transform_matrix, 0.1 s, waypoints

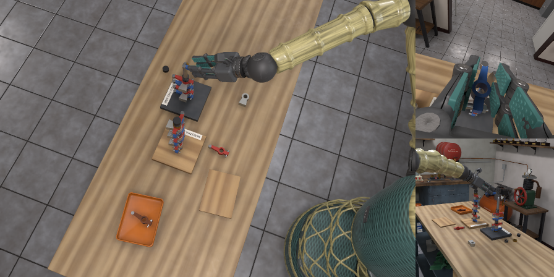R 913 -192 308, 86 -1 -50, -1 -100 0, 26. Camera 689 436 1364, 9 -36 -93, -94 -35 4
matrix: 0.504 -0.010 0.864 0.913 -0.004 -1.000 -0.009 -0.192 0.864 0.002 -0.504 0.308; gripper: 0.026

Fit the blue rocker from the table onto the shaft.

matrix: 0.500 -0.010 0.866 0.962 -0.007 -1.000 -0.008 -0.215 0.866 -0.002 -0.500 0.307; gripper: 0.000
